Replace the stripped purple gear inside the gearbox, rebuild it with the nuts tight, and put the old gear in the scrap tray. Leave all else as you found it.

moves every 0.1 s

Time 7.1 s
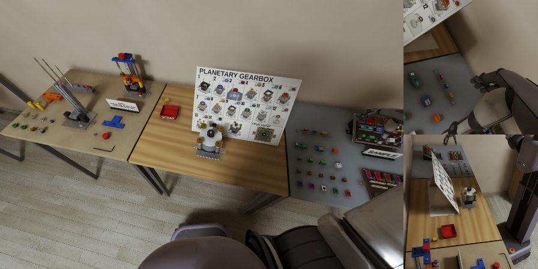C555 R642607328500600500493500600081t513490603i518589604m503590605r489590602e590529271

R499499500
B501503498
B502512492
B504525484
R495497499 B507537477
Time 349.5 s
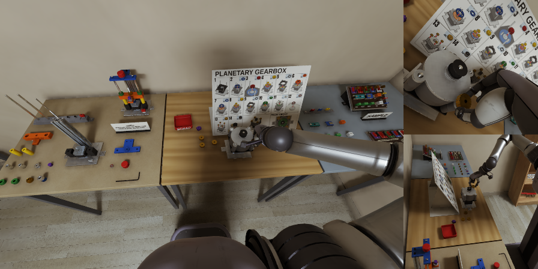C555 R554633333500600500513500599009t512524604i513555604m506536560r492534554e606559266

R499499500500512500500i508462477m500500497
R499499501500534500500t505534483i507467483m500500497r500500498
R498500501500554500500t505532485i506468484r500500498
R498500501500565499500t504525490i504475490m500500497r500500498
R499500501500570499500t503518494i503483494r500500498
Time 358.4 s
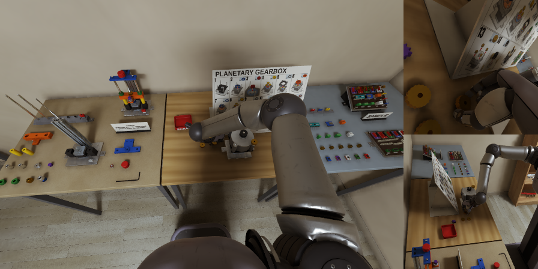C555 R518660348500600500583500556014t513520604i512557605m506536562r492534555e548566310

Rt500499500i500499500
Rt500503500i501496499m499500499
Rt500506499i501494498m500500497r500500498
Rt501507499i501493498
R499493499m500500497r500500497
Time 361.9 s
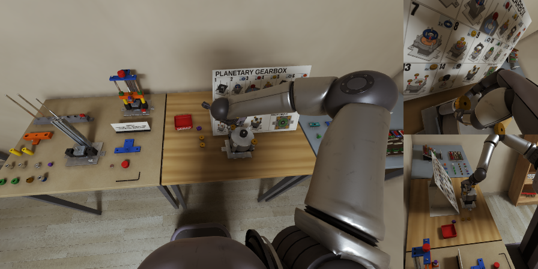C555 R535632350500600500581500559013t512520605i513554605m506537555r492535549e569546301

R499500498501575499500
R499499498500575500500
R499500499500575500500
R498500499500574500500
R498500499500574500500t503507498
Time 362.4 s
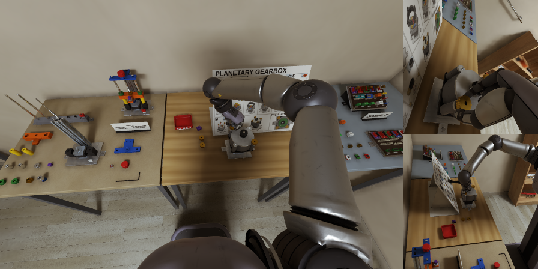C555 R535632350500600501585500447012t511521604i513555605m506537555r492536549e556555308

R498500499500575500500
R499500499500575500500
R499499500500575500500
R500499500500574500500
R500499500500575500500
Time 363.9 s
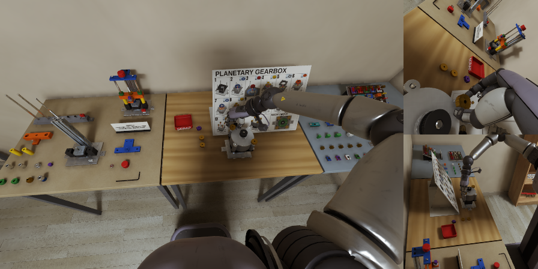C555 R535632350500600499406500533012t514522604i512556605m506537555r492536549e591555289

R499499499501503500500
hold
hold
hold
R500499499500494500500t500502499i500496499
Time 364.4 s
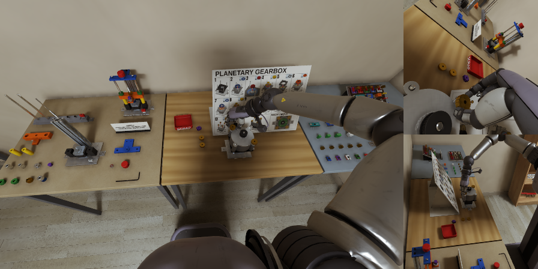C555 R534632350500600500406500535012t513522604i512556605m506537555r492536549e591554288

R500499499500485499500t501500500i500499500
R500497499500465499500t500498500i500501500
R500495499500446499500t500497500i500502500
R499493499500432500500
R498493499499426501500t500499500
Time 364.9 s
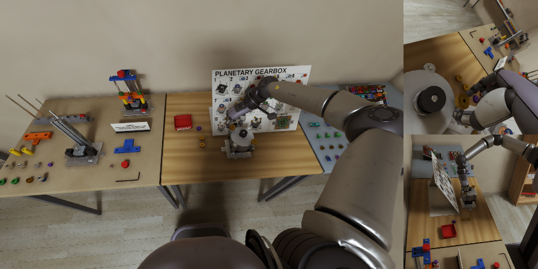C555 R535631350502600501404502472017t514519604i512560606m506537555r492536549e585559294

R498494498499424501500i501499499
R498496498499424500500
R499498498499424500500
R499498498499424500500i500502500m500499502r500499502
R499498498499423499500t499499500m500499504r500499504
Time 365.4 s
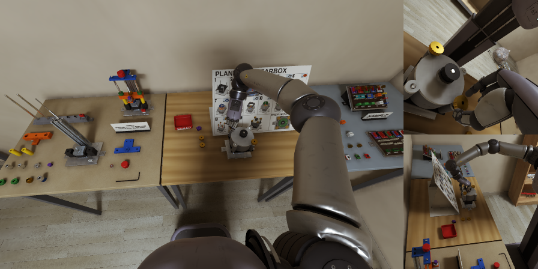C555 R535630350500600501481501402016t514520604i513559605m506537556r492535550e563564307

R499498499499423499500m500500505r500499504
R500498499500424499500m500500505r500499504
R500498499500424499500r500499503
R500498499500424499500
R499499499499424499500
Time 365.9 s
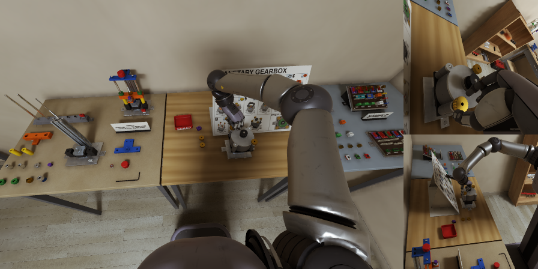C555 R535630350500600501579501439017t513519604i513561605m506537562r492534555e556559308

R499499499499424499500r500500501
R499499499499424499500
R499499499500424499500
R499499499500424500500
R498500499500424500500
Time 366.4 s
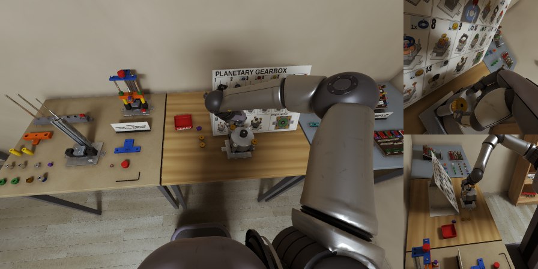C555 R535630350500600500591500542017t513519604i513561605m506537562r492534556e565548303

R498502498499424500500m500500501
R498504498500424499500
R498505498500428499500
R498504498501448499500
R498502498501471500500
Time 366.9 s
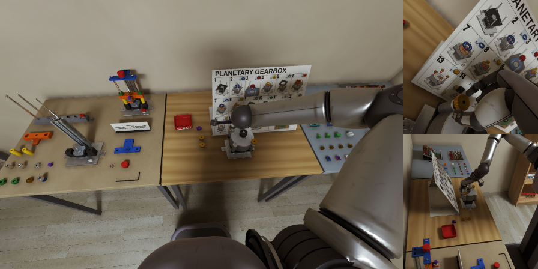C555 R535632350501600500518500598017t513518604i513561605m506537563r492534556e582545293

R498500499500489500500
hold
hold
hold
Rt500504500i500496500
hold
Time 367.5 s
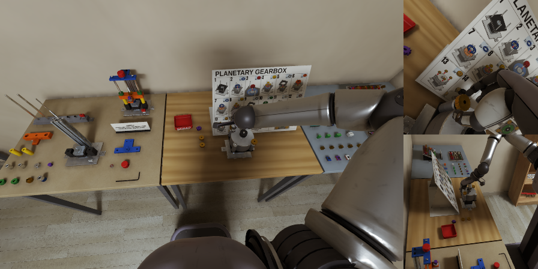C555 R535632350501600500512500599017t513519604i513560605m506537563r492534556e583545291

hold
Rt500498500i500496500
hold
Ri500498500
Rt500504500i500497500m500500499r500500499
Rt500509499i501494498m500500497r500500498
Rt500510498i501492497r500500497
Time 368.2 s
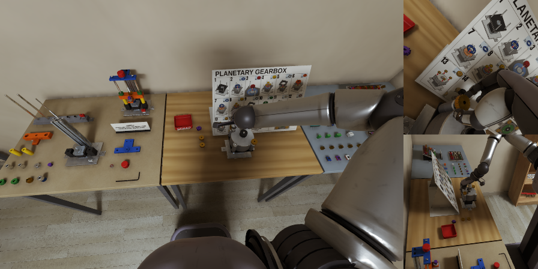C555 R535632350501600500512500599013t513520604i513556605m506537562r492534555e583545291

Rt501510498i502490497m500500497
R499500499500513500500m500500497r500500498
R499500500500537500500i501491498r500500498e480503517
R499500500500559500500m500500497r500500498
R499500500501572500500r500500498
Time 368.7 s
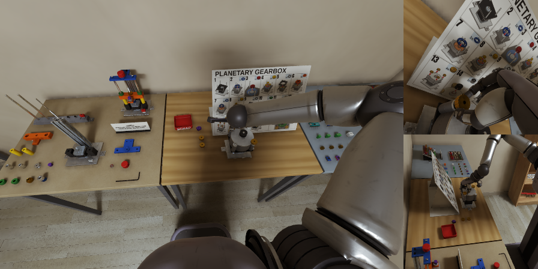C555 R535632350500600499544501590011t512522604i513554605m506537557r492534551e578546296

R499500499501576500500
R499500499501578499500t502511498m500500498r500500498
R499500499500578499500
R498500499500578500500
R498500499500578500500t504511497i501493498m500501498r500501498
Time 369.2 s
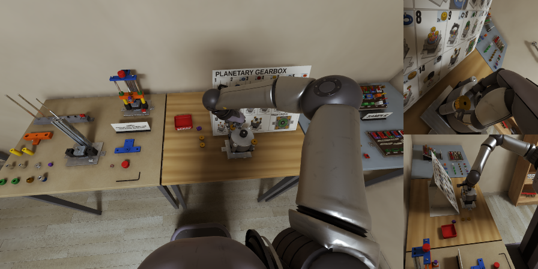C555 R535632350500600500600500501011t511521604i513554605m506537555r492534549e561552306

R499500499500578500500
R499500500500578500500
R499500500500578500500
R500500500500578500500t503509498i501491498r500501499
R500500500500578501500
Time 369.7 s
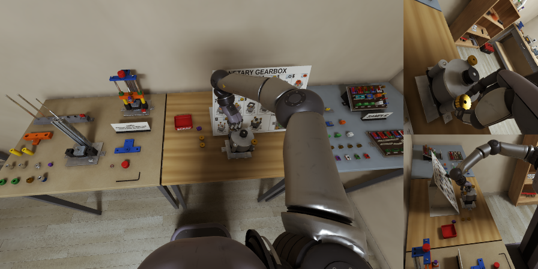C555 R535632350500600500544500410011t512523604i513555605m506538553r492535547e554563309

R500500500500578501500
R501500500500578500500
R501500500500578500500
R501500500500578500500
R500499500500579500500
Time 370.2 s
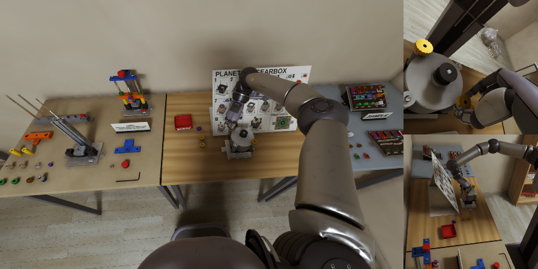C555 R535632350501600500439501421011t513523604i512555605m506538553r492536547e570565305

R500499500501579501500
R500500499501579501500
R500500499501579501500
R500499499501565502500
R499499499501541502500
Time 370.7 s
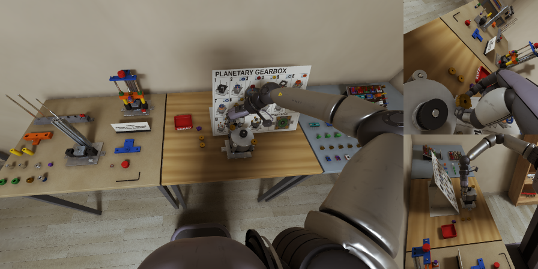C555 R535632350502600499402502519011t513523604i512556605m506538553r492536547e590558290

hold
R499499499501506501500
hold
hold
R499500499501494500500t501506499i501492498
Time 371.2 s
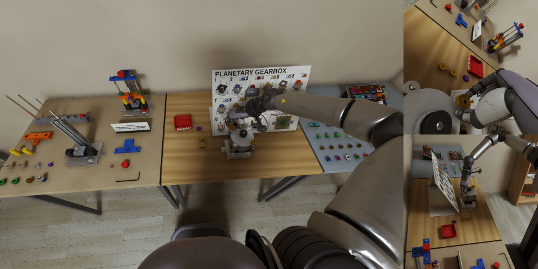C555 R534632350500600500406500535011t513523604i512556605m506538553r492536547e592556287

R499499499500485499500t500502500i500497500
R500497499500465499500t500499500i500501500
R500495499500446499500t500498500i500502500
R499494499500432500500t500497500i500503500
R498493499500426500500t500498500
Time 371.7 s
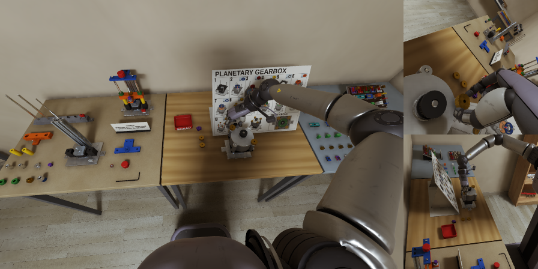C555 R535631350501600500402501483015t513521604i512559606m506538553r492536547e586561294

R498495499499424501500
R498496498499424500500
R499498498499424500500t500499500m500499503r500499503
R499498498499424499500m500500505r500498505
R499498498499424499500r500498505
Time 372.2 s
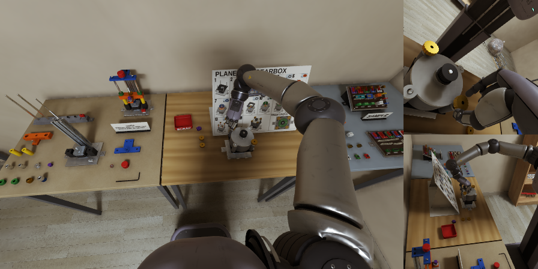C555 R535630350500600501470501405016t513520604i512560606m506537555r492535549e563565307

R499498499499424499500t500499500m499500505r500499505
R500498500500424499500m499500502r500500504
R500498500500423499500m500500502
R500498499500423499500m500500502r500500502
R500498499500424499500
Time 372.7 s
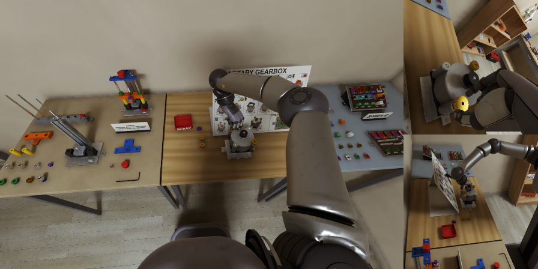C555 R535630350500600501572501430017t513519604i512560606m505537560r492534555e556560308

R499499499499424499500m500500502r500500501
R499499499499424499500
R499499499499424499500m500500501
R499499498500424500500m500500501
R498501498500424500500
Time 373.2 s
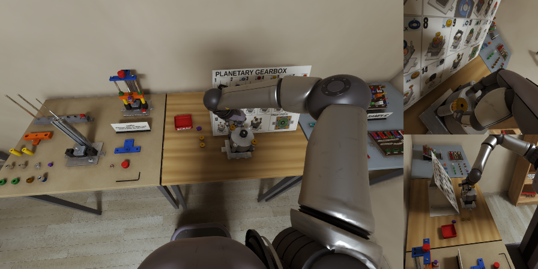C555 R535630350500600500598500522017t513519604i512560606m505537561r492534555e565549303

R498503498500424500500
R498505498500424499500e548497471
R498505498500428499500e546502470
R498504498500448499500t499500500e534504477
Re518503487
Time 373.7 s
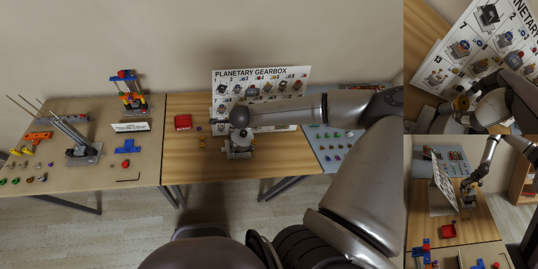C555 R535632350500600500522500598017t513519604i512560606m505537562r492534555e583547293

R498500499501489500500
hold
hold
hold
Rt500504500i500493499
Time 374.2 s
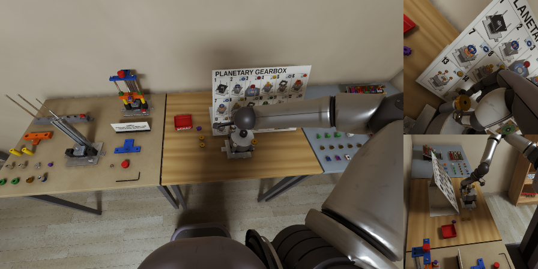C555 R535632350500600501512499599017t512519604i512560606m505537562r492534555e585547291

hold
Rt500504500i500493499
Rt500499500i500499500
Rt501504499i501495499r500500499
Rt501508498i502491498m500500497r500500497
R499499499499514500500t501510498i502490497
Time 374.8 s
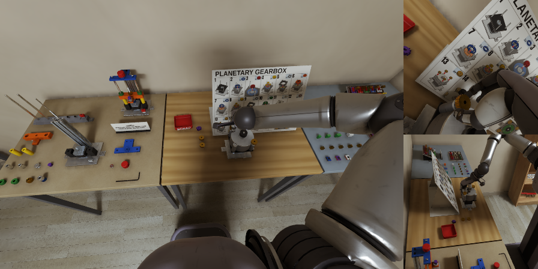C555 R535632350500600501513499599012t513522604i513555605m505537561r492534554e585547291

R499499499499538500500i501490497
R499499500500559500500m500500497r500500498
R499499500501571500500r500500498
R499499499501576499500t502510498m500500497r500500498
R499499499500577499500m500500497r500500498
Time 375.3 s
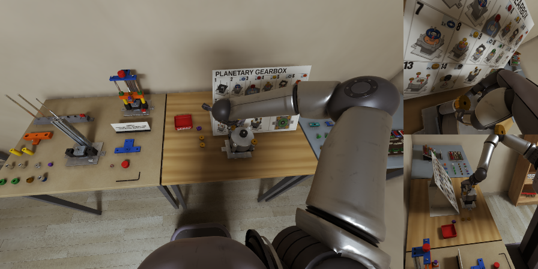C555 R535632350500600500584500554012t511521604i513554605m506537557r492534551e571548301

R499499499500578499500e461523522
R498499499500578500500i501492498m500500498r500500498
R499500499500578500500
R499500499500578500500t504511498m500501498r500501498
R499499499500578500500
